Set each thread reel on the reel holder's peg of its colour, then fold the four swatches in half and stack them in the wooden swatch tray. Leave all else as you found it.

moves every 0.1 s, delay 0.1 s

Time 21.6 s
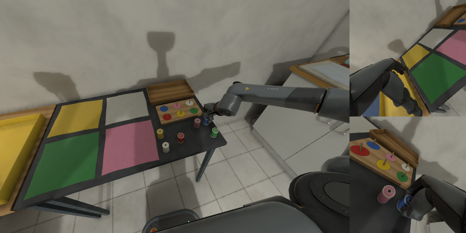C548 R545633366500600500484500599023t516525623i525565625m506565624r487540565e613547292 L364580275500600501521501402096t517513622i529394623m506393625r482393621e394590189 E488548

Rt502512497r500500497
R500498500t502513497r500500497
R500490500r500500497
R500480500i499492498r500500497
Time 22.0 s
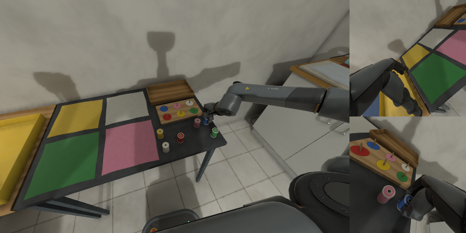C548 R545633366500600500484500599023t516525623i525565625m506565624r487540561e613547292 L364580275500600501521500402096t517513622i529394623m506393625r482393621e394590189 E488548

R500470500t502514497m500494498
R499464500r500501498
R496464502r500501498
R492469504t503515497
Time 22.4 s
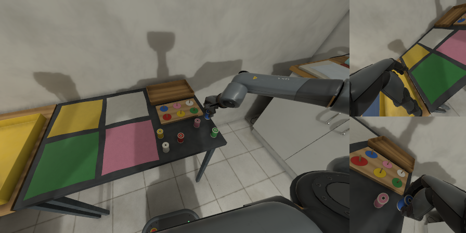C548 R545620366500600500484499599023t516525623i525565625m506565624r487541558e615542290 L364580275500600501521501402096t517513622i529394623m506393625r482393621e394590189 E488548

R482480508r500501499e492498512
R472491512e486504522
R466497514t502516496i499491497r500502499
R464500515m500493497
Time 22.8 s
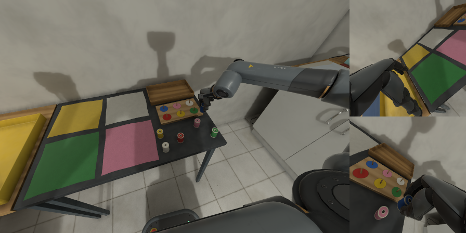C548 R536612370500600500484500599023t517525624i525565625m506565624r487542557e611541294 L364580275500600501521501402096t517513622i529394623m506393625r482393621e394590189 E488548

R463500515
R463500515
R464499515
R463500515
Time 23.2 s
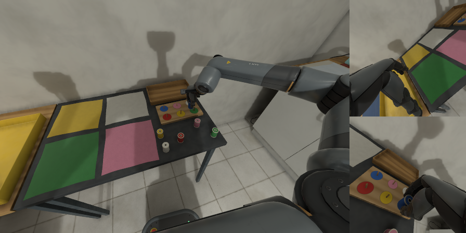C548 R520612376500600500484500599023t517525624i525565624m506564624r486543556e601546306 L364580275500600501521501402096t517513622i529394623m506393625r482393621e394590189 E488548

R463500515
R464500514
R464499514
R464500514
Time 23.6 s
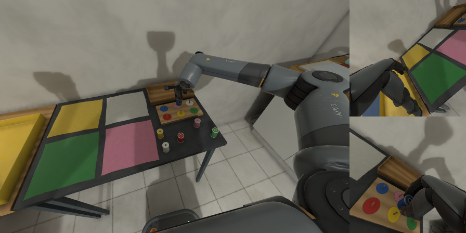C548 R504612383500600500484500599023t517525624i525565624m506564624r486543556e588550315 L364580275500600501521501402096t517513622i529394623m506393625r482393621e394590189 E488548

R463500515
R464501515
R469505513
R476511510
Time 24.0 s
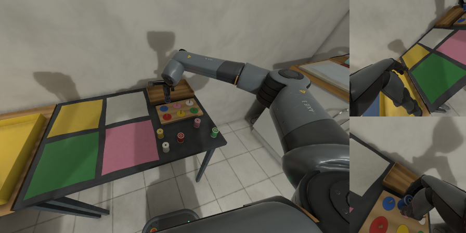C548 R488612389500600500484500599023t517525624i525565624m506564624r486543556e573552322 L364580275500600501521501402096t517513622i529394623m506393625r482393621e394590189 E488548

R487515505
R496516502
R500511500
hold
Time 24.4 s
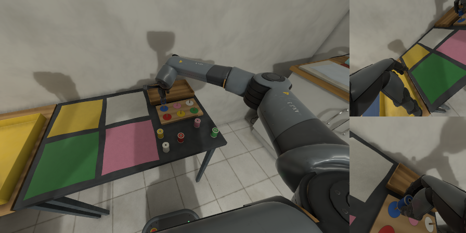C548 R483619391500600500484500599023t517525624i525565624m506564624r486543556e565556323 L364580275500600501521500402096t517513622i529394623m506393625r482393621e394590189 E488548

hold
hold
hold
hold
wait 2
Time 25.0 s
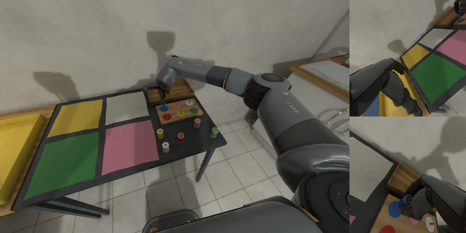C548 R483619391500600500484500599023t517525624i525565624m506564624r486543556e565556323 L364580275500600501521501402096t517513622i529394623m506393625r482393621e394590189 E488548

R501501499
R501503499
R501504499
R500505500
R500505500
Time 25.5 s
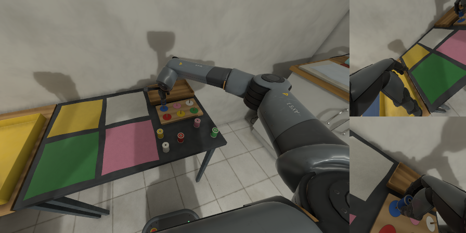C548 R483620390500600500484500599023t517525624i525565624m506564624r486543556e565556323 L364580275500600501521501402096t517513622i529394623m506393625r482393621e394590189 E488548

R500505500
R500505499
R500506499
R500505500
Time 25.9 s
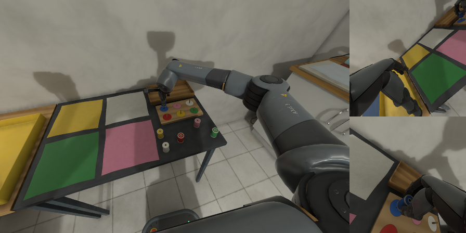C548 R483623390500600500484500599023t517525624i525565624m506564624r486543556e565557323 L364580275500600501521501402096t517513622i529394623m506393625r482393621e394590189 E488548

R500505500
R500505500
R500505500
R500505500
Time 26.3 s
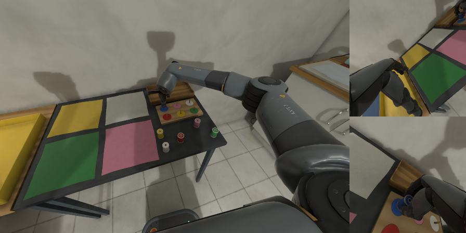C548 R483625390500600500484500599023t517525624i525565624m506564624r486543556e564558323 L364580275500600501521501402096t517513622i529394623m506393625r482393621e394590189 E488548

R500505500
R501505500
R501505500
R500505500
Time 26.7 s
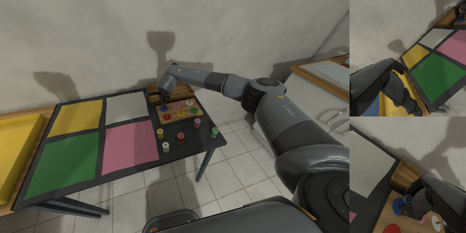C548 R483627390500600500484500599023t517525624i525565624m506564624r486543556e564559323 L364580275500600501521501402096t517513622i529394623m506393625r482393621e394590189 E488548

R500505500
R500505500
R500505500
hold
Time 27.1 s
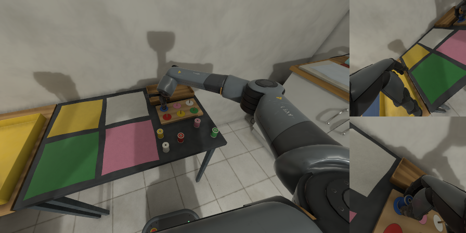C548 R483630391500600500484500599023t517525624i525565624m506564624r486543556e564560323 L364580275500600501521501402096t517513622i529394623m506393625r482393621e394590189 E488548

R500500500
R500500500
hold
hold
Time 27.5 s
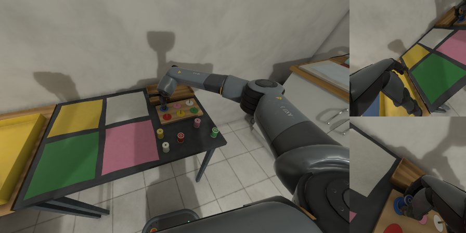C548 R483629391500600500484500599023t517525624i525565624m506564624r486543556e564560323 L364580275500600501521501402096t517513622i529394623m506393625r482393621e394590189 E488548

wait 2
Rm500494498
Rt501508498i500496499m500497499
Rt500499500i500501500m500501500
hold
Rt500499500i500502500m500502500
Rt500498500i500502500m500502500
Rt500497500i500503500m500503500
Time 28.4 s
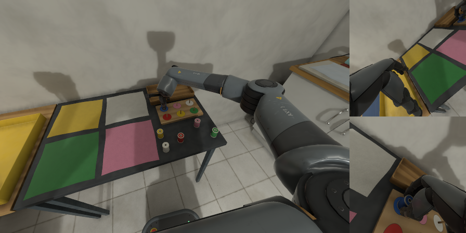C548 R483630391500600500484500599027t517523624i525567625m506567624r486543556e564560323 L364580275500600501521501402096t517513622i529394623m506393625r482393621e394590189 E488548

Rt500492500i501509500m500509500r500498504
Rt500489500i501514500m500514500r500497506
Rr500498507
Rt500495500r500499506
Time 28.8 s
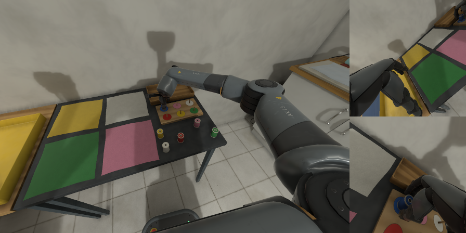C548 R483630391500600500484500599047t517514624i526578625m506578624r487541561e564560323 L364580275500600501521501402096t517513622i529394623m506393625r482393621e394590189 E488548

Rt500499500r500500504
Rr500500503
hold
hold
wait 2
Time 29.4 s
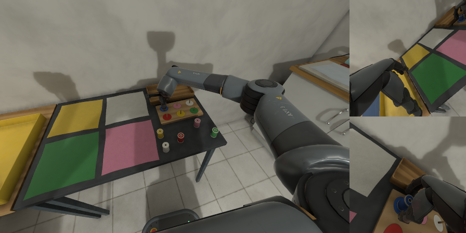C548 R483630391500600500484500599053t517512624i527582625m506582624r487540567e564560323 L364580275500600501521501402096t517513622i529394623m506393625r482393621e394590189 E488548

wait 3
R500491500
R501480499
R501471499
R504469498
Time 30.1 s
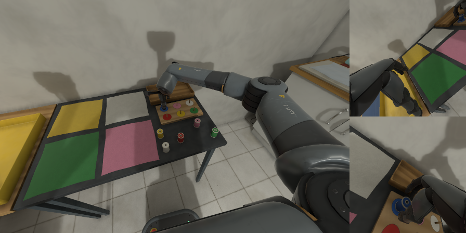C548 R484624390500600500484500599053t517512624i527582625m506582624r487540567e564558323 L364580275500600501521500402096t517513622i529394623m506393625r482393621e394590189 E488548

R510475493499501500500
R519484489
R526492485
R530498481
